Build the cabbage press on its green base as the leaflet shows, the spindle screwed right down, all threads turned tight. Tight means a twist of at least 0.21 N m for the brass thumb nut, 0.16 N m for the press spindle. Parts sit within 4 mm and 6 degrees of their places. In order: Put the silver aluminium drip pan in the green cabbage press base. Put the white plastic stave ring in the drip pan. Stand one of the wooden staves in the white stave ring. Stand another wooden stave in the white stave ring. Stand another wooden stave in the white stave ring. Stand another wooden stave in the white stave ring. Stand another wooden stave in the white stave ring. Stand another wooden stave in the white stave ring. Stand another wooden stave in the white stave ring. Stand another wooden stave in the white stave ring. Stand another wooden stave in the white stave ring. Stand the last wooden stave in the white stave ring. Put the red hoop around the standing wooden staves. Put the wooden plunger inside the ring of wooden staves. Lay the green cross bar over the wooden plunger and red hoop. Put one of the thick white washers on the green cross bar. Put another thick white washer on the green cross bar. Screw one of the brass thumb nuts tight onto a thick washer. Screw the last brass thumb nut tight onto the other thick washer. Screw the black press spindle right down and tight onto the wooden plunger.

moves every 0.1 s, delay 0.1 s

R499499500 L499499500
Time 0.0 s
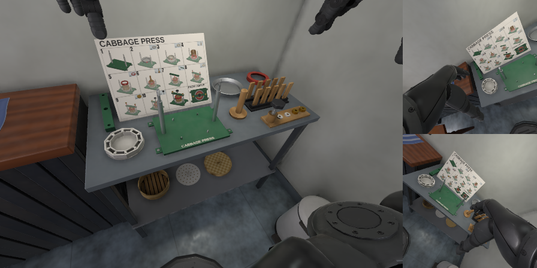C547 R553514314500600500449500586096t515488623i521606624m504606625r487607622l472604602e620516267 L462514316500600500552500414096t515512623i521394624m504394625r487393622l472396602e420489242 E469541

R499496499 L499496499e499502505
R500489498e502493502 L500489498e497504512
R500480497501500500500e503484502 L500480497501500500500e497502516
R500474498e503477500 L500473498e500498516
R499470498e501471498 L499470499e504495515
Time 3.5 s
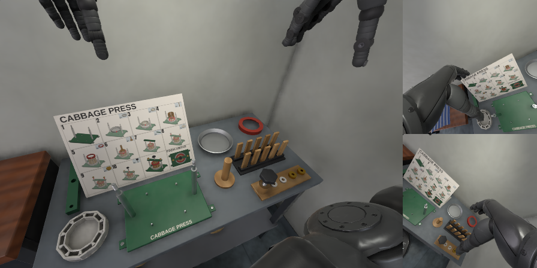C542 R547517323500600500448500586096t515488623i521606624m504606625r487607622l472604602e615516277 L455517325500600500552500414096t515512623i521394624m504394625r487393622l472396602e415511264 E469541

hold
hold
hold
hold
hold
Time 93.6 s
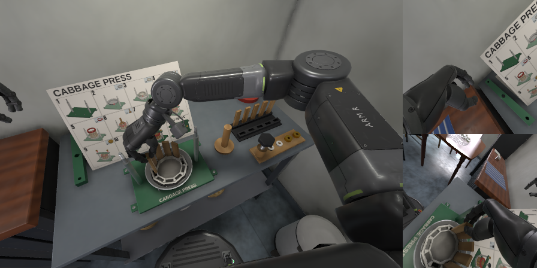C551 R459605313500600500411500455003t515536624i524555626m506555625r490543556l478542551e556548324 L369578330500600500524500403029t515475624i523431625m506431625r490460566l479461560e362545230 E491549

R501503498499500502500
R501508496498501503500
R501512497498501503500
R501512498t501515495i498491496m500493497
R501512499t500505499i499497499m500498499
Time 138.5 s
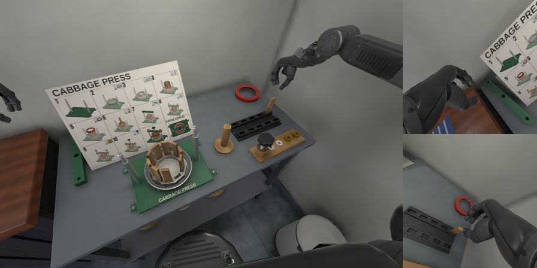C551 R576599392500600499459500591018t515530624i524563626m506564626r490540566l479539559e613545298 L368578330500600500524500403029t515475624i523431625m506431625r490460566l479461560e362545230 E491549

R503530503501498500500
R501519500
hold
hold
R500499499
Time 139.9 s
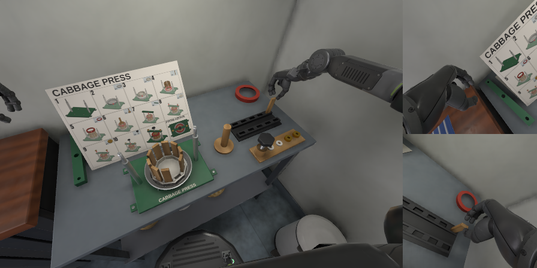C551 R577610394500600500457500590018t515530624i524563626m506564626r490540566l479539559e612548300 L368578330500600500524500403029t515475624i523431625m506431625r490460566l479461560e362545230 E491549

R500512499
R500510499t500503500i500496500m500497500
R500505500t500505500i500494500m500494500
R500503499t500505500i500494500
Rt500505500i499493500m500494500
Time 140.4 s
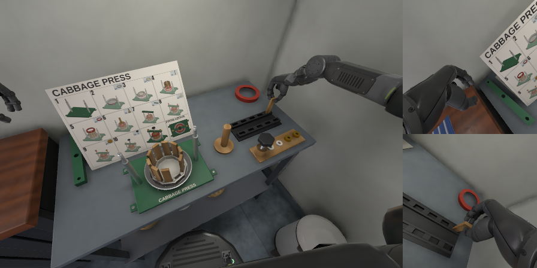C551 R577615394500600500456500590009t515534625i524558626m506559626r490540566l479539559e611550300 L368578330500600500524500403029t515475624i523431625m506431625r490460566l479461560e362545230 E491549

R500500499t500505500i500494500m500494500
Rt500500499i500496500m500494500
R500501499t501508497i499496498m500497498
Rt502517494i498493497m500495496r500500497l501501498
Rt502524491i498492496m499493495
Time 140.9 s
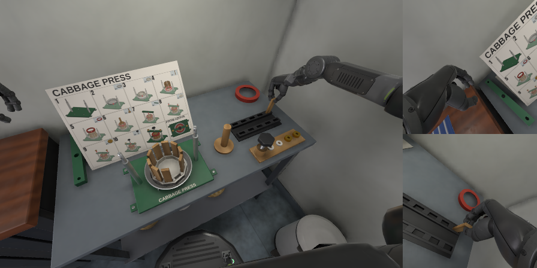C551 R577615394500600500456500590005t515535624i524555626m506555625r490540565l479539559e611551300 L368578330500600500524500403029t515475624i523431625m506431625r490460566l479461560e362545230 E491549

Rt502522492i498491496r500500497l501500497
Ri497490496m499491496r500500497l500500498
Rl500500498
R501493499r500500497l500500498
R501481499
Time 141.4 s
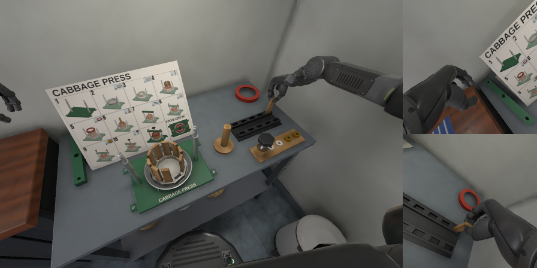C551 R577615394500600500456500590004t515537624i523555626m506556625r490540561l479539555e611550300 L368578330500600500524500403029t515475624i523431625m506431625r490460566l479461560e362545230 E491549

R501466500i498489495m500491495r500501497l500501498
R500454500500499500500e501481498
R500444499500498500500t503519493r500501498l500501498
R499436499500497500500
R497434495500497500500i498489496r499501498l500501498
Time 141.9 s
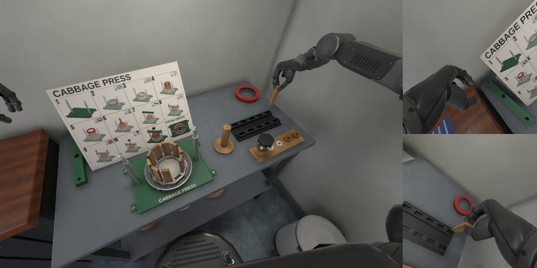C551 R577593394500600500454500589003t515537624i523555625m507556625r490541557l478541552e612543299 L368578330500600500524500403029t515475624i523431625m506431625r490460566l479461560e362545230 E491549

R492434488500496500500
R483442477500496499500e505478489
R473453464500496500500r500502499
R465469454499496500500
R462481448499496500500
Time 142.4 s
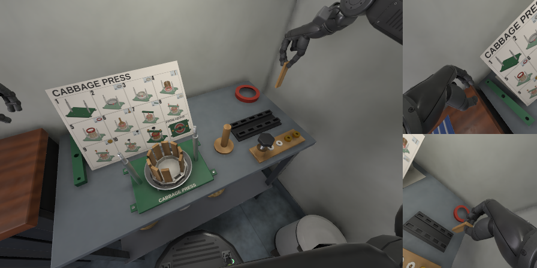C551 R568568381500600500448500586003t515537624i523555626m507556625r490543556l478542551e616534293 L368578330500600500524500403029t515475624i523431625m506431625r490460566l479461560e362545230 E491549

R459490446499496500500
R458496447500497500500e509497486
R456499448500497500500e507497489
R455500449499497501500e502495495
R453499450499497501500e497492501
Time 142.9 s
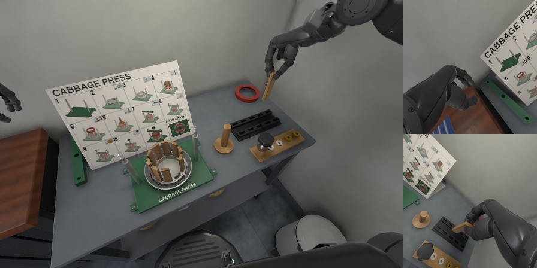C551 R547565356501600501444500583003t515537624i523555626m507556625r490543555l478542551e620533287 L368578330500600500524500403029t515475624i523431625m506431625r490460566l479461560e362545230 E491549

R450500452499497500500e492488507
R448500455499496500500e486484513
R447500458499496500500
R445499460
R444499463500497501500
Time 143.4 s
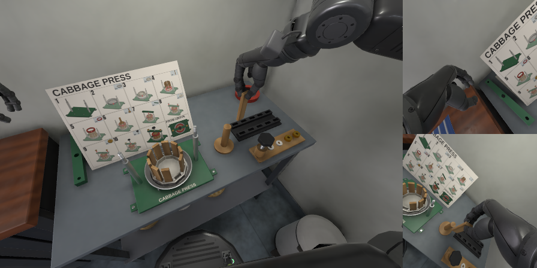C551 R521565333501600500440500580003t515537624i523555626m507556625r490543555l478542551e612524294 L368578330500600500524500403029t515475624i523431625m506431625r490460566l479461560e362545230 E491549

R443500465500497501500e459473527
R442501467500497500500e452471527
R442505467500497500500e444474527
R442512468499496501500e440482526
R448523471499496501500e442490524
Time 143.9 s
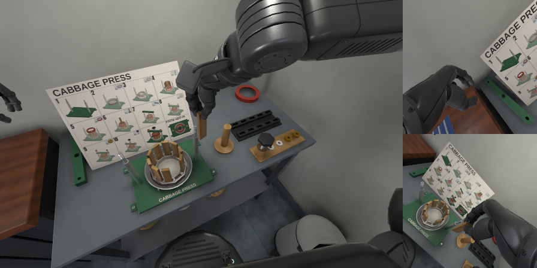C551 R493567317501600500435500576003t515537624i523555626m507556625r490543555l478542551e588512307 L368578330500600500524500403029t515475624i523431625m506431625r490460566l479461560e362545230 E491549

R456537476500496501500e445501523
R470549483500496501500e456514522
R485557490500496501500
R497556496500497501500
R502550499500497500500
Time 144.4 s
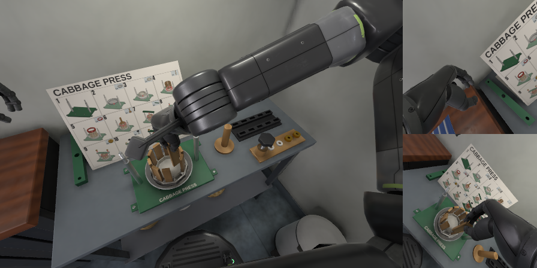C551 R479591309501600500431500572003t515537624i523555626m507556625r490543555l478542551e569520317 L369578330500600500524500403029t515475624i523431625m506431625r490460566l479461560e362544230 E491549

R502540500
R501530500e494520508
R501519499e496512505
Re497506502
R501501499
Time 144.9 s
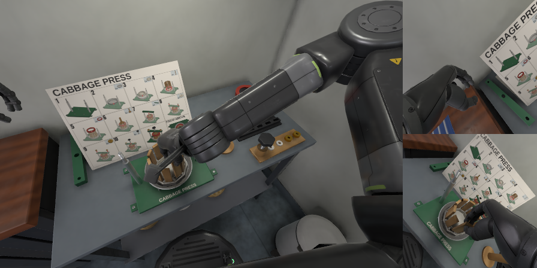C551 R479605309501600500429501571003t515537624i523555626m507556625r490543555l478542551e566529321 L369578330500600500524500403029t515475624i523431625m506431625r490460566l479461560e362545230 E491549

hold
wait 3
R502499500
R502499501
hold
Rt501519493i499489496m499491496
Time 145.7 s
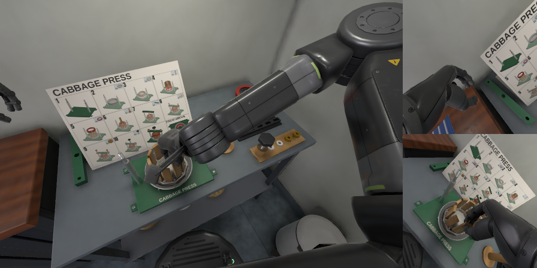C551 R479604310501600500429501571003t515537624i523555626m507556625r490543555l478542551e566529321 L369578330500600500524500403029t515475624i523431625m506431625r490460566l479461560e362544230 E491549

hold
hold
R501504499501500502500i497491496
R500509498501500503500
R501513498500501503500
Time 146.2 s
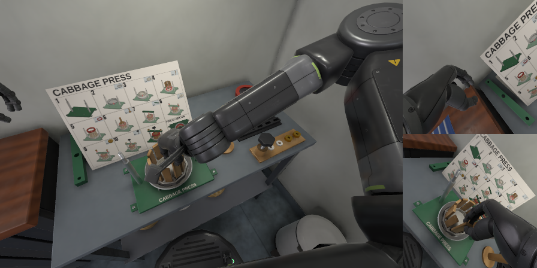C551 R479606310499600501429499571003t514537624i524555625m506556626r490543555l478542551e567531321 L369578330500600500524500403029t515475624i523431625m506431625r490460566l479461560e362545230 E491549

R501513499t502515495i498493498m499493497
R501512499t501505499i500497500m500497499e496507502
R500510499t500499500i501500500m500501500
R500506499t500499500i500501500m500501500
R501503499t500499499i500502499m500502499
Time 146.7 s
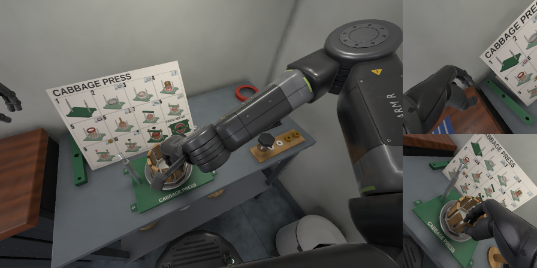C551 R479612309498600500430498571006t515535625i525556626m506557626r490543555l478542551e565536322 L369578330500600500524500403029t515475624i523431625m506431625r490460566l479461560e362545230 E491549

Rt500498500i500502500m500503500
Rt500495500i500507500m500506500r500499501l500499501
Rt500495500r500499502
Rt500497500r500498506l501498505
Rr500499504l501499504
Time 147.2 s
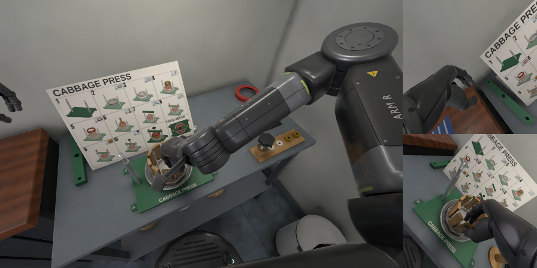C551 R479612309498600500430498571018t514530624i524563626m506563626r490542557l478541552e565536322 L369578330500600500524500403029t515475624i523431625m506431625r490460566l479461560e362545230 E491549

Ri499500499r500498507l501498504
Rr500499505l500500504
Rl500500504
R501495500r500500502l500500502
R501487500l501500501
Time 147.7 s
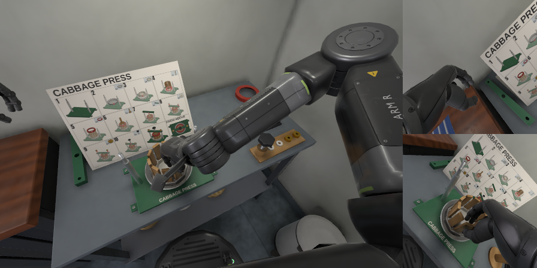C551 R479612309498600500430498571019t514530624i523563625m506564626r490540565l478539559e566536322 L369578330500600500524500403029t515475624i523431625m506431625r490460566l479461560e362545230 E491549

R501476499t501494500i500506500m500506499
R501466499501502500500t501493500i500508500m500507499
R503456501501505500500m500506500e504466490
R507448505502508501500
R518449514502510501500t500499500
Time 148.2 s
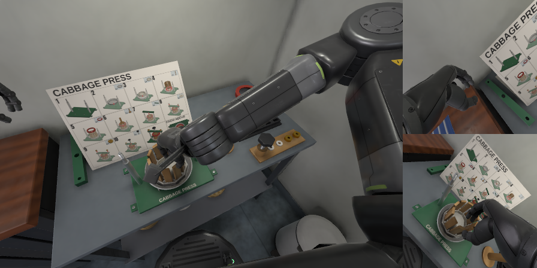C551 R479597310497600502433497574032t515523624i523571625m506570625r490540566l479539559e569523318 L369578330500600500524500403029t515475624i523431625m506431625r490460566l479461560e362545230 E491549

R532460526502510501500
R544473537502510500500e551494480
R550485542502508500500e554503478
R551492544502507500500e552509477
R551497545502507500500e547514477
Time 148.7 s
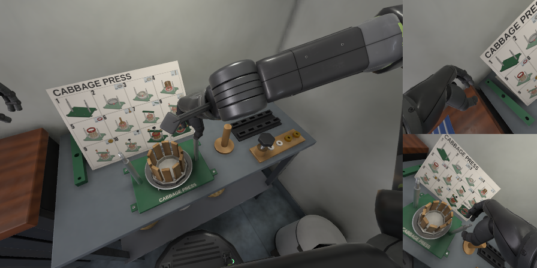C551 R497582326497600506446493584033t515523624i523571625m506571625r490540566l479539559e593520308 L369578330500600500524500403029t515475624i523431625m506431625r490460566l479461560e362544230 E491549

R550499546502507500500e543516477
R549500546502508501500e536516478
R547499548502508501500e528514481
R546499550502508500500e522513485
R544499552503508500500e514511490
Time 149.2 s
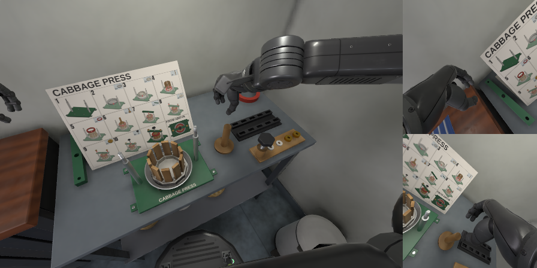C551 R520582349496600509457490590033t515523624i523571625m506571625r490540566l479539559e609528299 L368578330500600500524500403029t515475624i523431625m506431625r490460566l479461560e362545230 E491549

R542500554503508500500e508509495
R539500555503508500500e502506500
R536499557502508501500e497505505
R534499558502508501500e491502510
R531499559503508500500
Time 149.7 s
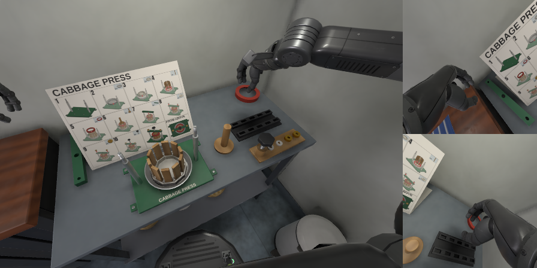C551 R539582377497599512469487594033t515523624i523571625m506571625r490540566l479539559e610531299 L368578330500600500524500403029t515475624i523431625m506431625r490460566l479461560e362544230 E491549

R530502560503509500500
R528507560503509501500
R527516556503509501500
R525527552504510500500
R521541544504511500500e473520522
